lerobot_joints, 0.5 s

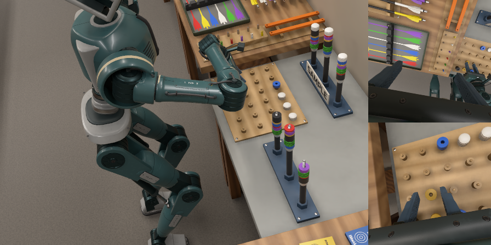R joints 74 16 -95 108 -136 87 96, 442 5 843, 48 1 -88, 0 -100 -2, 44. L joints 136 38 -123 69 -57 101 -156, 507 303 1176, 0 0 -100, 0 -100 0, 110. Torso joints 362. Base. Camera 139 -1327 2049, 3 70 -72, 97 -20 -16
{"right_j1.pos": 74.5, "right_j2.pos": 16.4, "right_j3.pos": -95.3, "right_j4.pos": 108.4, "right_j5.pos": -135.6, "right_j6.pos": 87.1, "right_j7.pos": 95.6, "right_grip.pos": 40, "left_j1.pos": 136.3, "left_j2.pos": 37.9, "left_j3.pos": -123.1, "left_j4.pos": 69.2, "left_j5.pos": -56.9, "left_j6.pos": 101.4, "left_j7.pos": -155.9, "left_grip.pos": 100, "t1.pos": 362.3, "forward.pos": 0.0, "left.pos": 0.0, "turn_left.pos": 0.0}

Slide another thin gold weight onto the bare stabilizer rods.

{"right_j1.pos": 71.5, "right_j2.pos": 16.0, "right_j3.pos": -97.6, "right_j4.pos": 106.0, "right_j5.pos": -139.3, "right_j6.pos": 84.2, "right_j7.pos": 96.0, "right_grip.pos": 40, "left_j1.pos": 136.3, "left_j2.pos": 37.9, "left_j3.pos": -123.1, "left_j4.pos": 69.2, "left_j5.pos": -56.9, "left_j6.pos": 101.4, "left_j7.pos": -155.9, "left_grip.pos": 100, "t1.pos": 362.3, "forward.pos": 0.0, "left.pos": 0.0, "turn_left.pos": 0.0}
